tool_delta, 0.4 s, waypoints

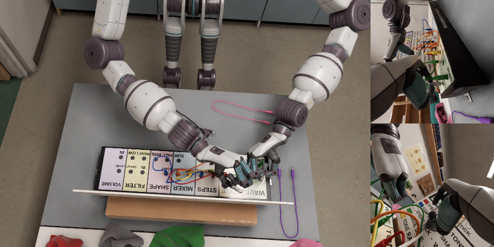R 201 1008 251, 42 51 -75, 64 -75 -16, 12, tips 24 35 133, 26 81 135, 9 54 93. L 305 1097 307, 12 52 -84, 97 14 22, 2, tips 24 -43 133, 27 -75 135, 8 -55 93. Base. Camera 1194, 2 90 43, 100 -3 0

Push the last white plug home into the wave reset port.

R500500501500500500501t500500500m500500500 L500500501500499500498t500494500i500508500m500500500 B500500500
